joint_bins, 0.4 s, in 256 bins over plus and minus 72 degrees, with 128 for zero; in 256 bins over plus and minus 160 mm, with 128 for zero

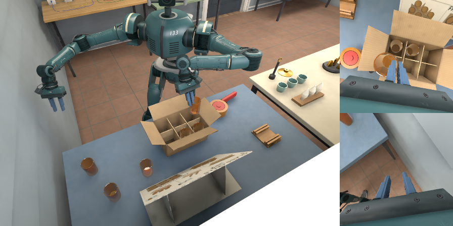R joints 71 62 -68 68 -92 71 -20, 577 -460 132, 34 15 -93, 39 -92 -1, 32. L joints 101 51 -94 126 -101 102 118, 404 234 207, 24 29 -93, 71 -71 -4, 6. Torso joints 350. Base. Camera 1081 359 891, -63 -22 -74, -31 95 -2

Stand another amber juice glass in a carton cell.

128 128 128 128 128 128 128 74 126 122 128 127 127 128 133 0 128 128 128 128
